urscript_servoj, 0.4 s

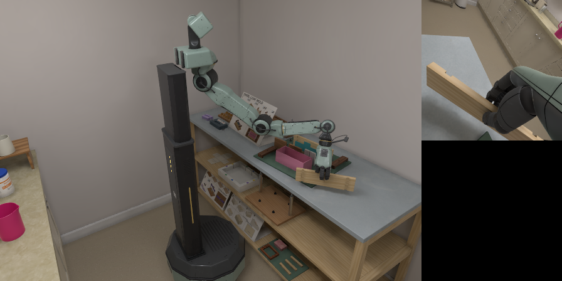R joints 46 49 53 -26 -101 88, 507 -547 116, 15 12 -98, -74 -65 -19, 10, tips 20 41 148, 31 70 150, 7 70 150, -14 51 67. Torso joints 711. Base. Camera -575 -1562 1080, 35 81 -47, 91 -42 -5
servoj([0.7960, 0.8471, 0.9233, -0.4600, -1.7683, 1.5336])
rq_move(233)
set_thumb([0.020, 0.041, 0.148])
set_index([0.031, 0.070, 0.150])
set_middle([0.007, 0.070, 0.150])
set_ring([-0.014, 0.051, 0.067])
set_torso([0.711])
set_base([0.000, 0.000, 0.0000])

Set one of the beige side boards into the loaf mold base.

servoj([0.7006, 0.7314, 1.2766, -0.4974, -1.8455, 1.2621])
rq_move(255)
set_thumb([0.022, 0.058, 0.142])
set_index([0.030, 0.060, 0.147])
set_middle([0.007, 0.061, 0.146])
set_base([0.000, 0.000, -0.0003])
